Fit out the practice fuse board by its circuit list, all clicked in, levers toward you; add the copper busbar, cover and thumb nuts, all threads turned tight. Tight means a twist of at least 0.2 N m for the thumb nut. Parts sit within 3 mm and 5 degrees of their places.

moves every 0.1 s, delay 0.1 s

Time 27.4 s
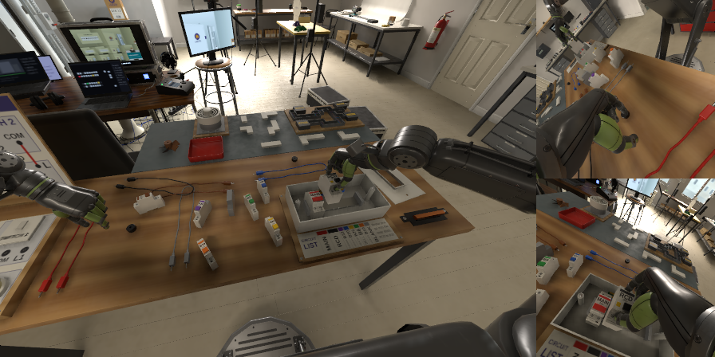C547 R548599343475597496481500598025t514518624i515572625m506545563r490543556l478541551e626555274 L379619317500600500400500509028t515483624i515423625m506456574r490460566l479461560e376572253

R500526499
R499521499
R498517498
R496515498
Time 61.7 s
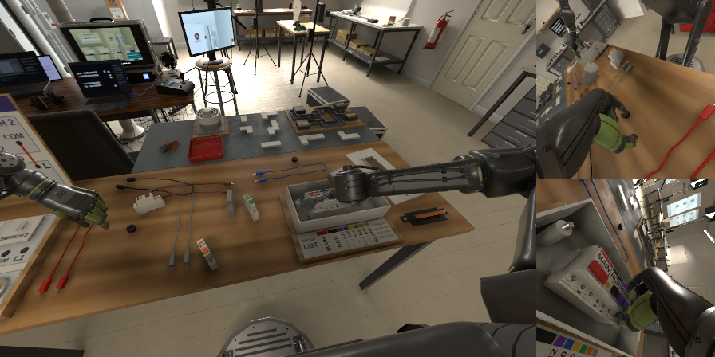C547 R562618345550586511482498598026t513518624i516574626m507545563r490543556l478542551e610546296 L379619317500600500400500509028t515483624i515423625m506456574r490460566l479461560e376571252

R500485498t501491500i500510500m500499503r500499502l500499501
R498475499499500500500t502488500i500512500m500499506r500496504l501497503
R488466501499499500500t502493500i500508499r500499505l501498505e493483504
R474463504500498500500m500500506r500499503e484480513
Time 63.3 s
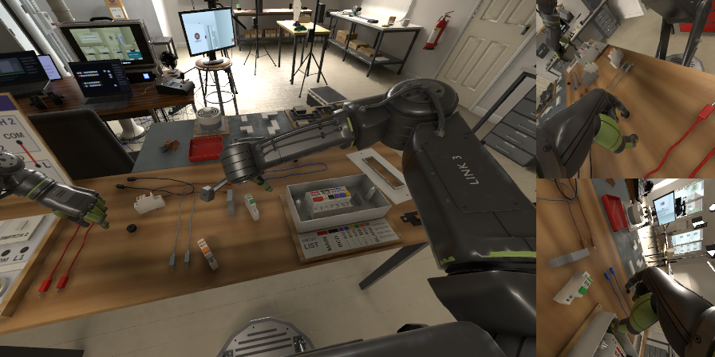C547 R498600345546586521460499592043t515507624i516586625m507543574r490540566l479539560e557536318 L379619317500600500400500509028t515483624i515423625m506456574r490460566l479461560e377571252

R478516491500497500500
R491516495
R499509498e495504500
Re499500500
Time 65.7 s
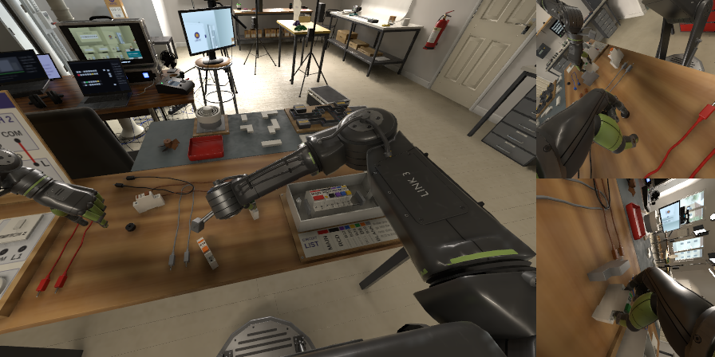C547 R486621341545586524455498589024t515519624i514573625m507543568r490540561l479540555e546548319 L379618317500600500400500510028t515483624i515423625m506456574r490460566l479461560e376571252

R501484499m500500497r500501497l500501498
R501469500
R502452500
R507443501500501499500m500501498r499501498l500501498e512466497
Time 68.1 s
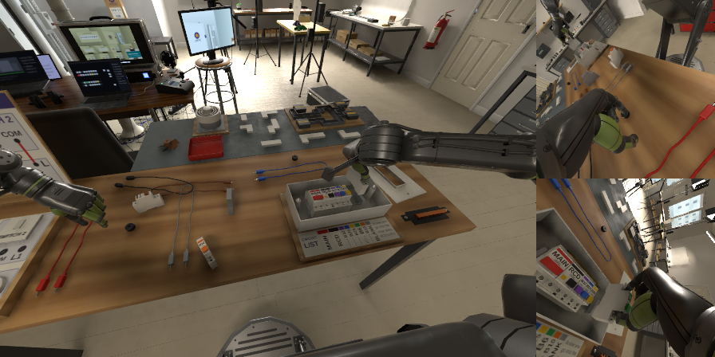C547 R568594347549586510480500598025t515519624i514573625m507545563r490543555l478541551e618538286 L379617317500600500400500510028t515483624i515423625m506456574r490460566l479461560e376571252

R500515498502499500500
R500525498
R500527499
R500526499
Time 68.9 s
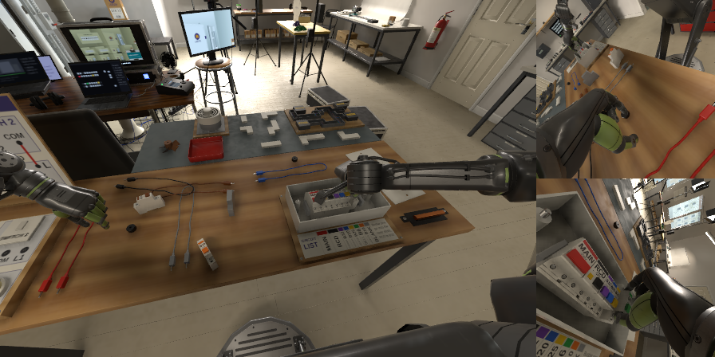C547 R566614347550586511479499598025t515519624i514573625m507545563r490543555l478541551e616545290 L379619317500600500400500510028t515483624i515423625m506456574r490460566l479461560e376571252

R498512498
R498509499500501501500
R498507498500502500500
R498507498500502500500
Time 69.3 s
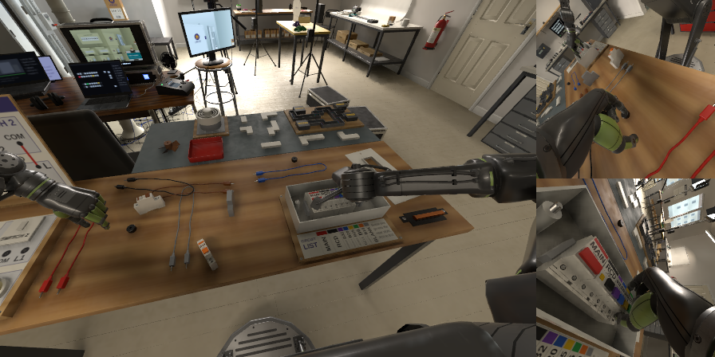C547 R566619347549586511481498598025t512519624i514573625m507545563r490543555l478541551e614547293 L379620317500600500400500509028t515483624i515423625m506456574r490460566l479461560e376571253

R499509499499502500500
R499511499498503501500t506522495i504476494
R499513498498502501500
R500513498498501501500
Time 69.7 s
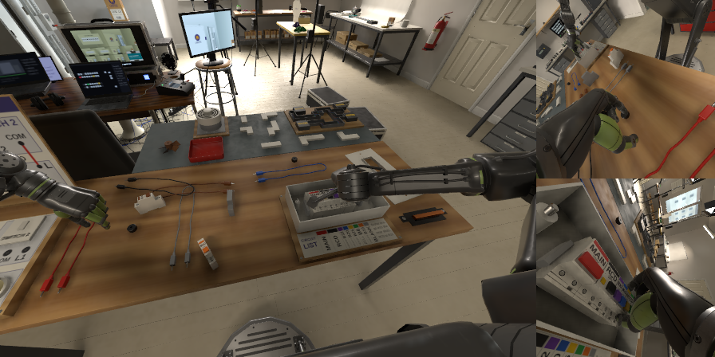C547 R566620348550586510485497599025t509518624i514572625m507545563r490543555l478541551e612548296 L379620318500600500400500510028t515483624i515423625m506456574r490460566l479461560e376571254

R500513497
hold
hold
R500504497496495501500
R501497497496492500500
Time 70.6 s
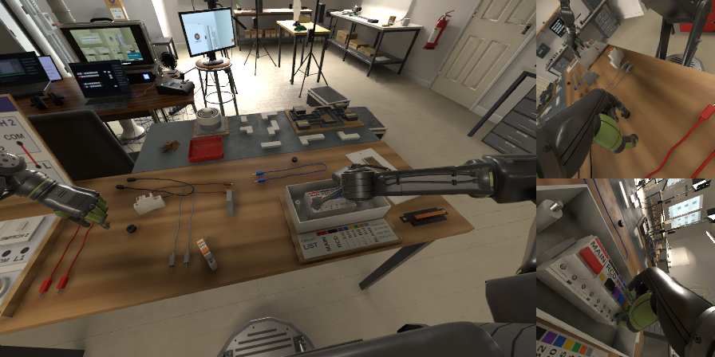C547 R566619346550586511480499598026t513518624i514572625m507545563r490543555l478541551e614547292 L379619317500600500400500510028t515483624i515423625m506456574r490460566l479461560e376571252

Rt501524495
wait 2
R498497498
R498496498
Rt500524495
R498496499500499500500
hold
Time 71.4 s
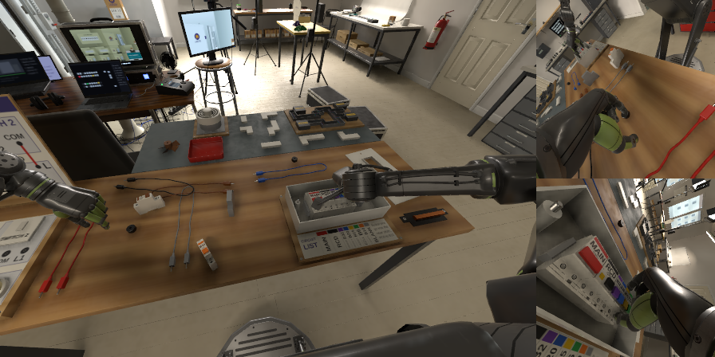C547 R566619346549586511479499598025t513519624i515573625m507545563r490543555l478541551e614547292 L379619317500600500400500509028t515483624i515423625m506456574r490460566l479461560e376571252

hold
Rt499512498i501488498
Rt500500499i500499500
R498495499t500498500i500502500
R499493499t500496500i500504500
R499483499t501491500i501510500m500499503r500499502l500499501
R497472499t501489500i500512500m500499506r500496503l500498505
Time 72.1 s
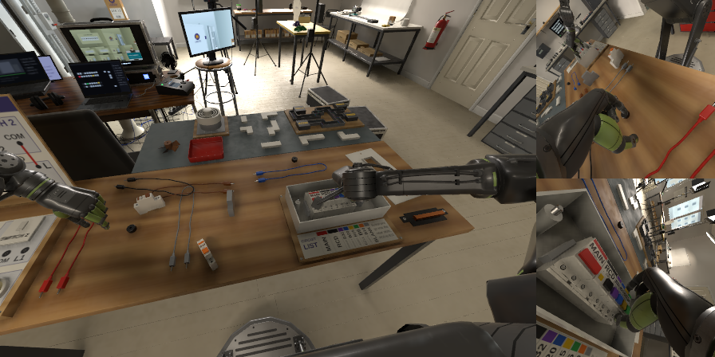C547 R566618346549586512479499598029t513516624i515575626m507545563r490543555l478541551e615547292 L379619317500600500400500509028t515483624i515423625m506456574r490460566l479461560e376571252

R485464501499498503500t501493500i500508500r500499505l500499504e496483502
R471463503498497506500t501498500m500500506r500499504l500499503
R456474504498495508500m500500506r500500506l501499504
R445488504497494510500r500499505l501499504
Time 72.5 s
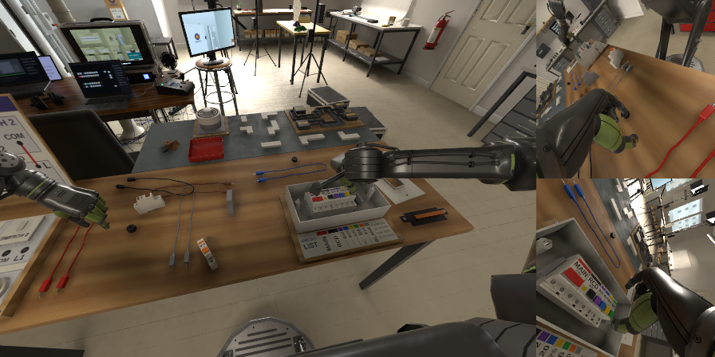C547 R559604347545588512476499597043t514507624i515586626m507544569r490541560l478540555e613540293 L379619317500600500400500510028t515483624i515423625m506456574r490460566l479461560e376571252

R440496501496494511500r500500504l501500504e469494527
R440498498496494511500r500500502e468495525
R440498494497493512500e469498522
R442498489496493512500e471501519
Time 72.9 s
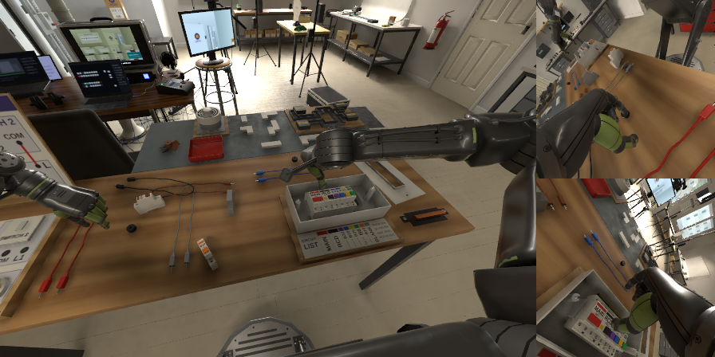C547 R534601348530595511468500595043t515507624i515586626m507544574r490540566l479539559e601537303 L379619317500600500400500510028t515483624i515423625m506456574r490460566l479461560e376571252

R443498484496493512500e469504518
R444499480495493511500e471504516
R446498477495494511500e470506515
R448498473495494511500e470506513
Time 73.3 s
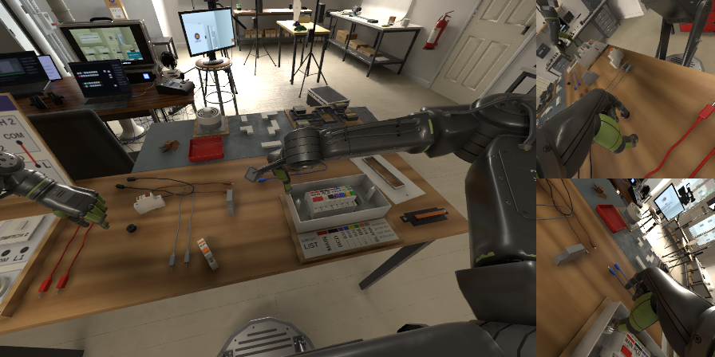C547 R511601343515599507459500591043t515507624i515586626m507544574r490540566l479539560e588538311 L379619317500600500400500509028t515483624i515423625m506456574r490460566l479461560e376571252

R450498469495494511500e471505511
R452499466494494511500e471509510
R454499462494494510500e468509509
R455499460495494510500e468509508
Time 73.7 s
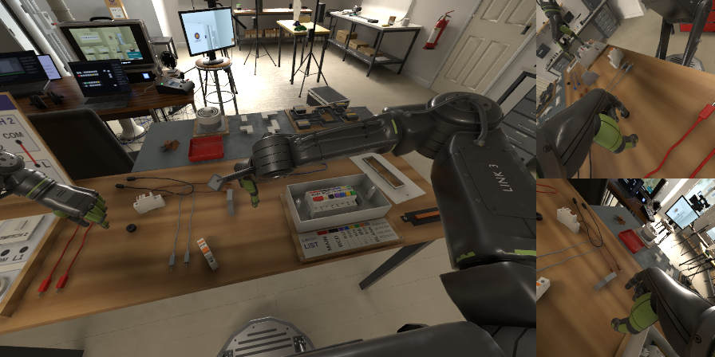C547 R485600329498600499450500587043t515507624i515586626m507544574r490540566l479539560e575541316 L379619317500600500400500510028t515483624i515423625m506456574r490460566l479461560e376571252

R458499458495494509500
R461499457494494509500
R466506461495495508500
R473512468496496506500
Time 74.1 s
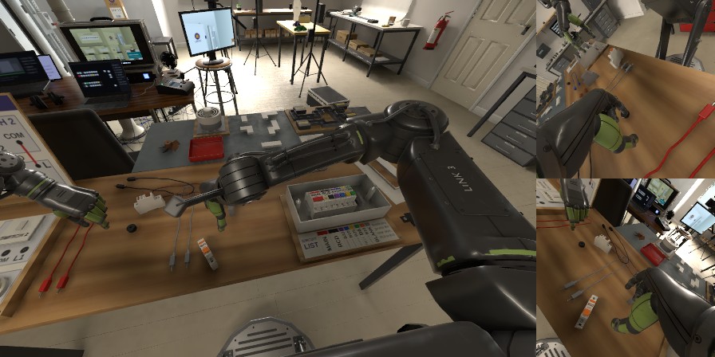C547 R465600311485598490443500582043t515507624i515586626m507544574r490540566l479539560e561545319 L379619317500600500400500509028t515483624i515423625m506456574r490460566l479461560e377571252

R483516479497497504500
R493516490e492513500
R500510497e497504500
Re499500500
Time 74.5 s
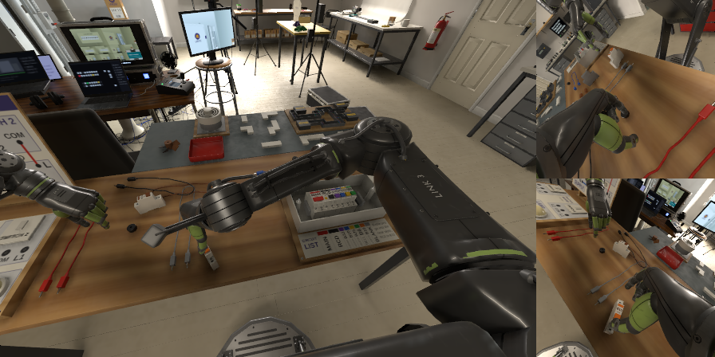C547 R457607301480597485439500579043t515507624i515586626m507544574r490540566l479539560e553553319 L379619317500600500400500509028t515483624i515423625m506456574r490460566l479461560e377571252

R501499499
hold
hold
hold
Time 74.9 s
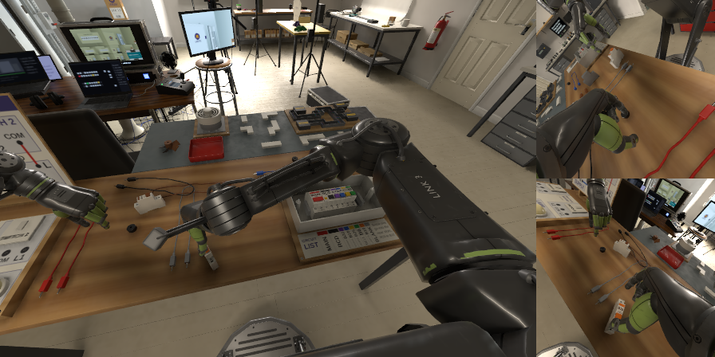C547 R456608301480597485439500579043t515507624i515586626m507544574r490540566l479539560e552553319 L379619317500600500400500509028t515483624i515423625m506456574r490460566l479461560e377571252

R505508499t500505500i500497500
R508518500501500499500
R508526500i500497500
R506528500501501500500t500504500i500496500
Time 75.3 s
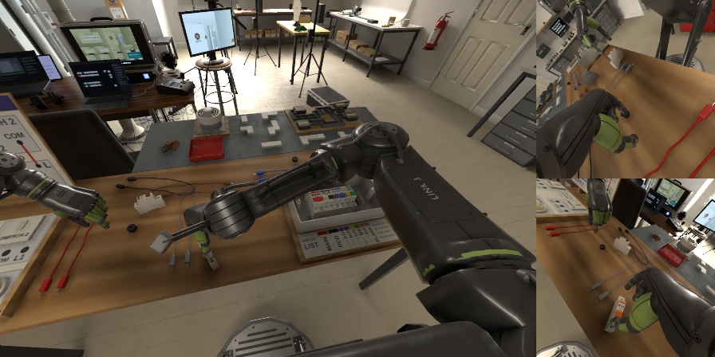C547 R458612301480597485439500579038t515511624i515584626m507544574r490540566l479539560e553555319 L379619317500600500400500509028t515483624i515423625m506456574r490460566l479461560e377571252

R504524500
R502517500t500503500i500496500e499509499
R501508499t500503500i500495500
Rt500503500i500495500
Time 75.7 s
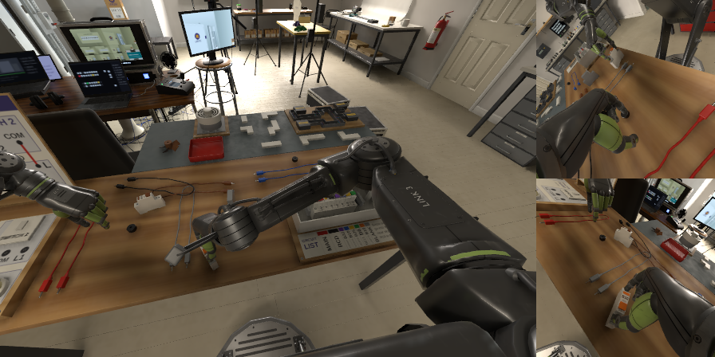C547 R459622302480597486440499580033t515514624i515580626m507544574r490540566l479539560e554562318 L379619317500600500400500510028t515483624i515423625m506456574r490460566l479461560e377571252

Rt500504500i500494500
Rt500504500i500494500
Rt500504500i500499500
Rt501507499i501491498r500500499l500500499
Rt501516497i502483496m500500497r500500497l500500497
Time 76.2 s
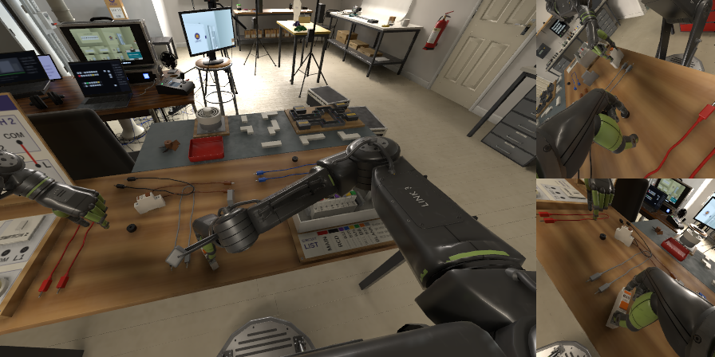C547 R459623302480597486440499580027t515517625i515575626m507544574r490540566l479539560e554562318 L379619317500600500400500509028t515483624i515423625m506456574r490460566l479461560e377571252

Rt502523494i503475493
Ri503477494m500500497r500500497l501500497
Rt502523494i503476493m500500497r500500497l501501498
Rt502523495m500500497l501501498
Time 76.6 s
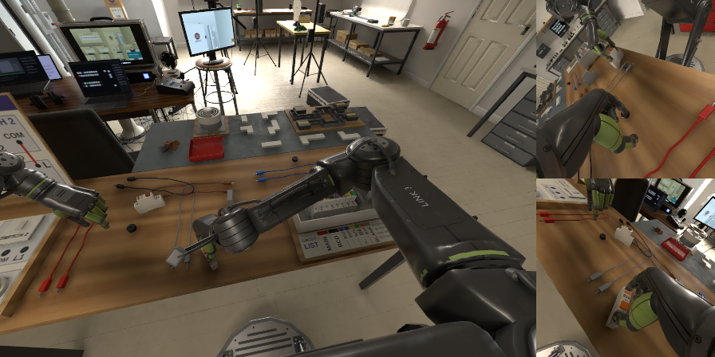C547 R459623302480597486440499580024t515519624i515573625m507544571r490540563l479539557e554562318 L379619317500600500400500509028t515483624i515423625m506456574r490460566l479461560e377571252

Rm500500497r500500497l500500498
R501497499m500500497l500500498
R502486499i504476494m500500497r500501497l500500498
R502471500
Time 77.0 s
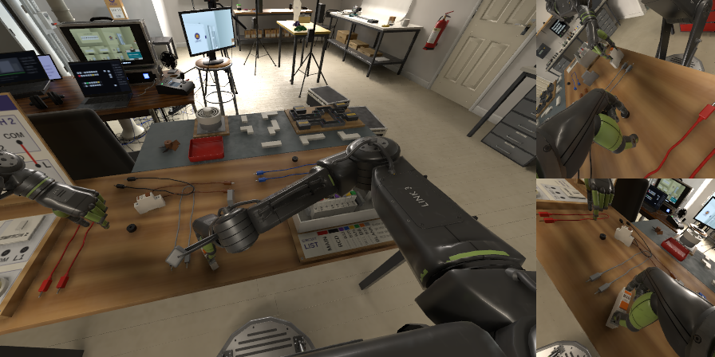C547 R459623302480597486440499580025t515519624i514573625m507544567r490540560l479540554e554562318 L379619317500600500400500510028t515483624i515423625m506456574r490460566l479461560e377571252

R502455501m500500497r500501498l500501498
R503446503e503462502 Le501500501
R512448514500501500500t501524494m500501498r499501499
R522458527500503500500
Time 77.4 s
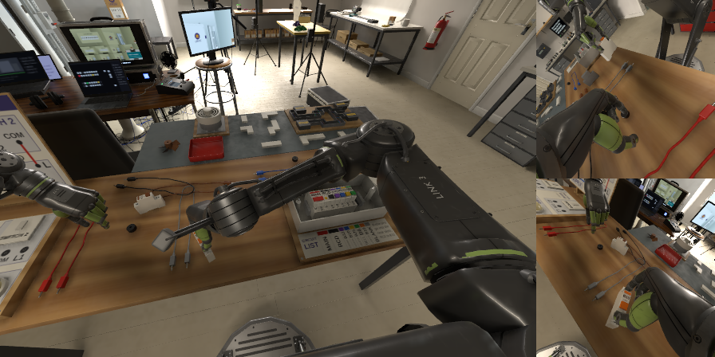C547 R460606303480597486440499580025t515519624i515572625m507544563r490541557l478541552e555551319 L379619317500600500400500510028t515483624i515423625m506456574r490460566l479461560e377571252

R532476539500505500500
R538490545499507500500r500501499l500501499
R543498545499507500500e545499490
R546499542500507500500e545499487
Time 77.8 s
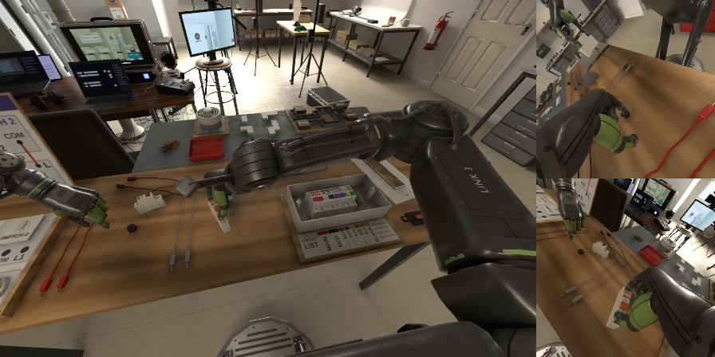C547 R471594318479597487446500584025t514519624i515573625m507545563r490542556l478541551e571544317 L379619317500600500400500509028t515483624i515423625m506456574r490460566l479461560e377571252

R549499538501507500500e545501484
R552499534500507500500e544503481
R555499529500506500500e545503477
R557499525500506500500e543503474
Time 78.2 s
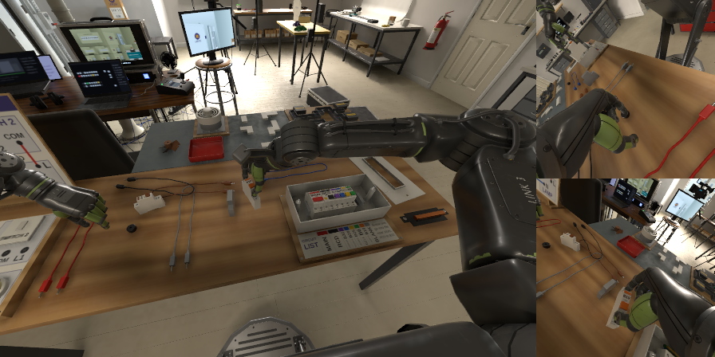C547 R492594335478597489455500589025t514519624i515573625m507545563r490542556l478542551e591545310 L379619317500600500400500509028t515483624i515423625m506456574r490460566l479461560e376571252

R559499522500507500500e541501471
R559499518500507500500
R562499514500506500500t503524494r500501500
R562498510500506500500
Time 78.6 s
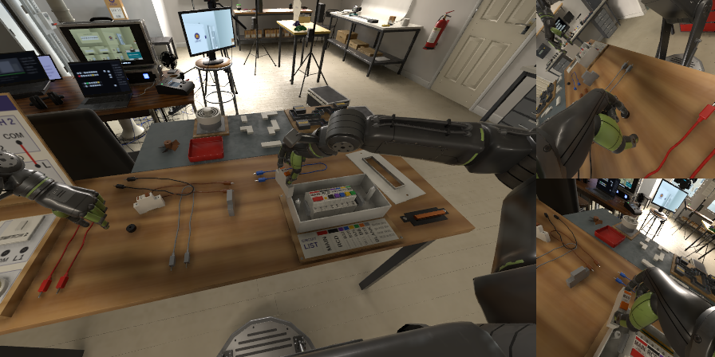C547 R517594345477597491464500593025t514519624i515573625m507545563r490542556l478542551e609545298 L379619317500600500400500509028t515483624i515423625m506456574r490460566l479461560e376571252

R562498507500506500500
R562499504500505500500
R563499501500505500500
R561499499500505500500
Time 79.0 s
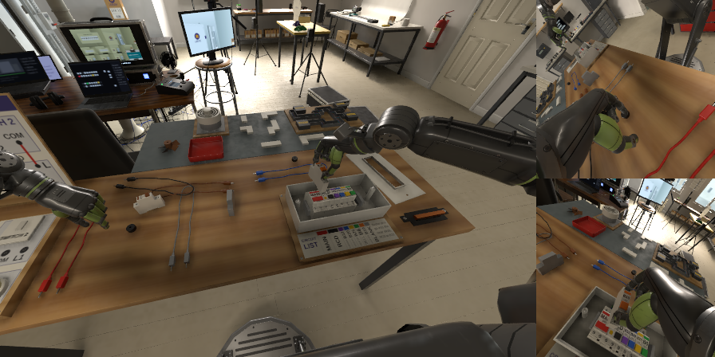C547 R543594349476597493471500596025t515519624i515573626m507545563r490543556l478542551e623548281 L379619317500600500400500509028t515483624i515423625m506456574r490460566l479461560e376571252

R556499498500505500500
R548500497500504500500
R535503498500503500500
R522505498
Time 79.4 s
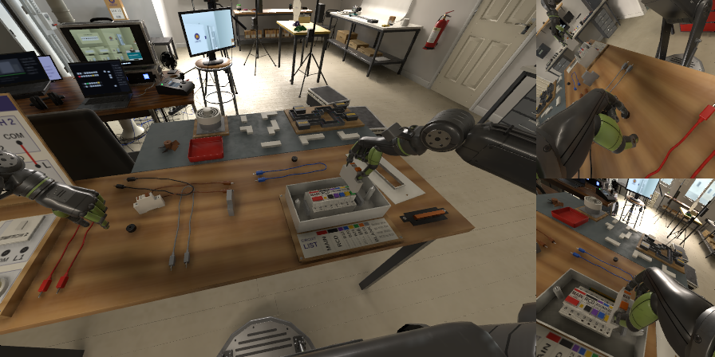C547 R567594349475597495478500598025t515519624i515573626m507545563r490543556l478542551e630550265 L379619317500600500400500509028t515483624i515423625m506456574r490460566l479461560e376571253

R511503499
hold
hold
hold
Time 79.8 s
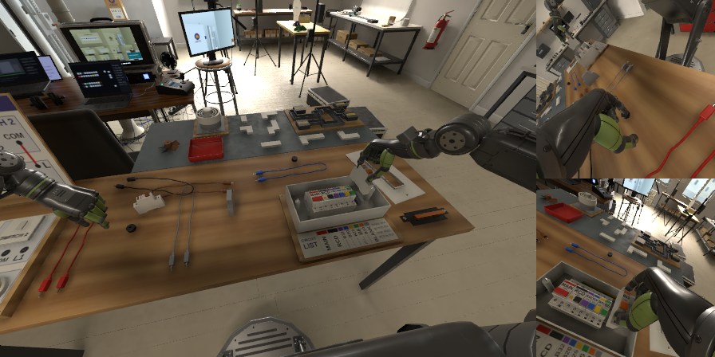C547 R573596348475597495480500598025t515519624i515573626m507545563r490543556l478542551e631550262 L379619317500600500400500510028t515483624i515423625m506456574r490460566l479461560e376571253

hold
hold
R499499499
R498499499
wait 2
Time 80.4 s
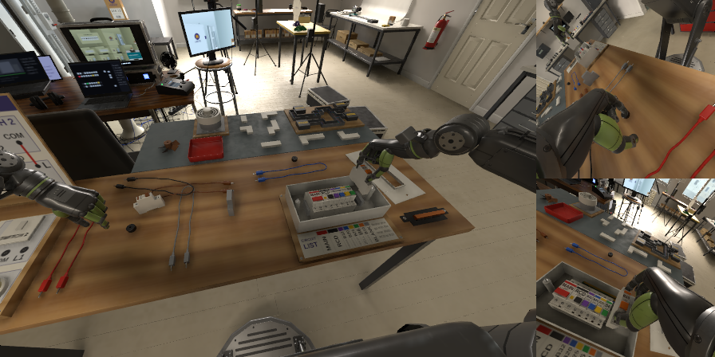C547 R573596348475597495479500598025t515519624i515573626m507545563r490543556l478542551e631550262 L379619317500600500400500510028t515483624i515423625m506456574r490460566l479461560e376571253

hold
R501506497500502500500
R502515496500503499500
R502524496
R501528498
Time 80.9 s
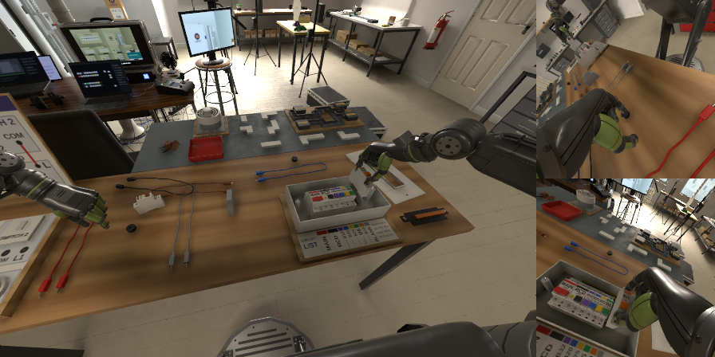C547 R573599348475597495482500598025t515519624i515573626m507545563r490543556l478542551e631551262 L379619317500600500400500510028t515483624i515423625m506456574r490460566l479461560e376571253

R500526499
R499521499
R497518498
R496516498
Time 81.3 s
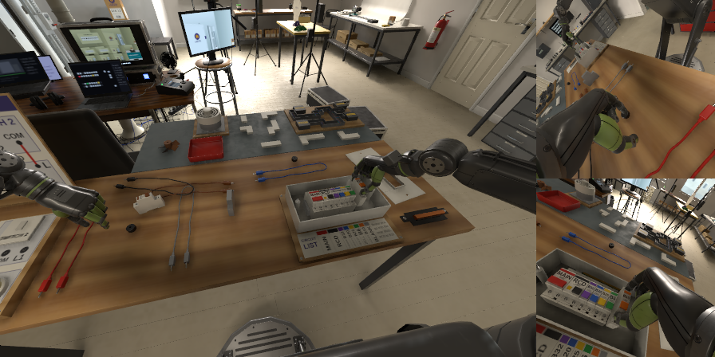C547 R573611347476597495482500598025t515519624i515573626m507545563r490543556l478542551e631552262 L379619317500600500400500509028t515483624i515423625m506456574r490460566l479461560e376571253

R496514498
R498511499t504524494
R499509498
R499507498
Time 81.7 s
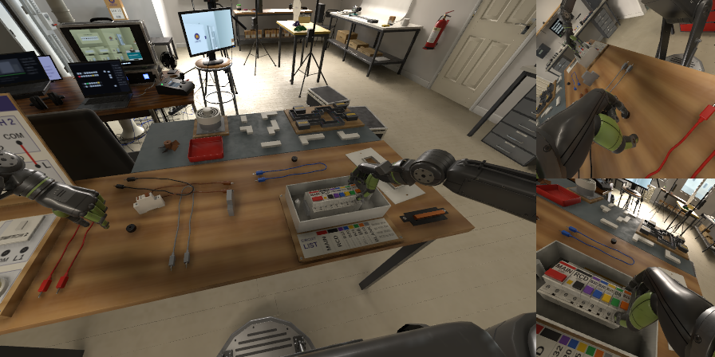C547 R572617347476597496482500598025t514519624i515573625m507545563r490543556l478542551e630553264 L379619317500600500400500510028t515483624i515423625m506456574r490460566l479461560e376571253

R499508498500499500500
R499510498500498500500e499499505
R499512498499498500500e499499505
R499514498e499500506
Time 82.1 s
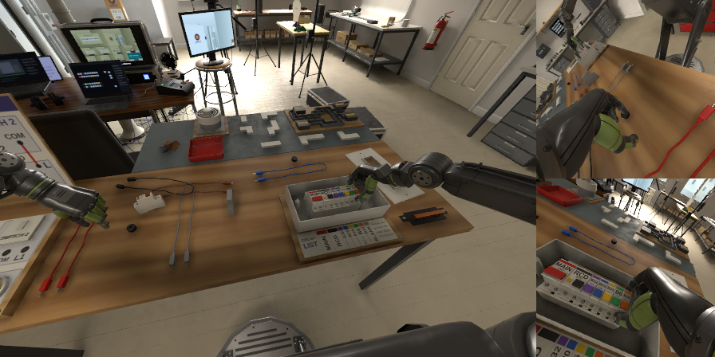C547 R572619348475597497481498598025t515519624i515573625m507545563r490543556l478542551e630553265 L379619317500600500400500510028t515483624i515423625m506456574r490460566l479461560e376571254

Rt502523495
hold
hold
hold
R499504497499501499500
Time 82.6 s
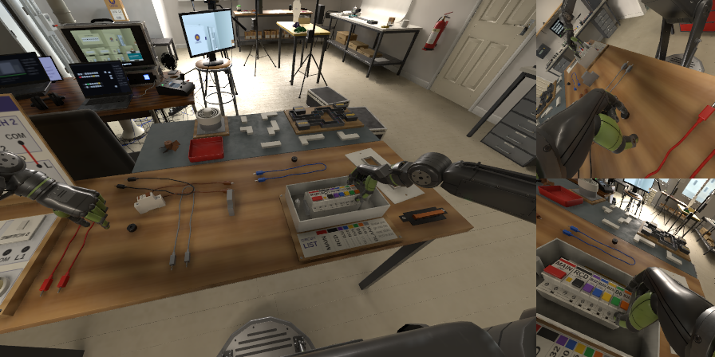C547 R572619349475597496480499598025t515518624i515572625m507545563r490543556l478542551e630552266 L379619318500600500400500510028t515483624i515423625m506456574r490460566l479461560e376571254

R499496497499503499500
R498495497
hold
hold
